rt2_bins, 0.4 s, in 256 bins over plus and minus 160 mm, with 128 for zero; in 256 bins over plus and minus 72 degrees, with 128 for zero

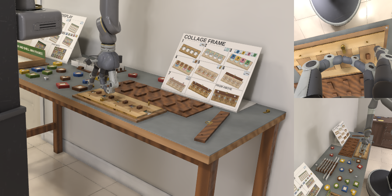R 421 -81 55, 0 0 -100, 44 90 0, 0, tips 0 -12 157, 30 100 174, 0 6 159, -30 96 176. Base. Camera -802 -980 539, 82 47 -32, 51 -86 6

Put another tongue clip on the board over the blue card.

0 151 158 139 129 127 134 217 128 114 130 128 143 119 128 146 131 128 151 114 128 128 128
